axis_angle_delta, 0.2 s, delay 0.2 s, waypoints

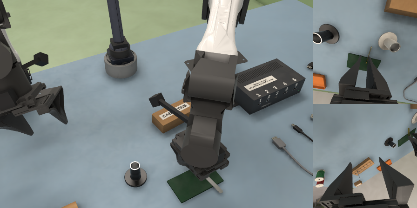R 294 -225 121, 38 21 -90, 18 94 30, 75. L 408 38 38, 0 -2 -100, -23 97 -2, 20. Camera 782 -158 594, -69 24 -69, 33 95 1

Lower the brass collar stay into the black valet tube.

left position: -1.0 0.8 -1.4; rotation: 0.51 0.80 -0.30 1.8
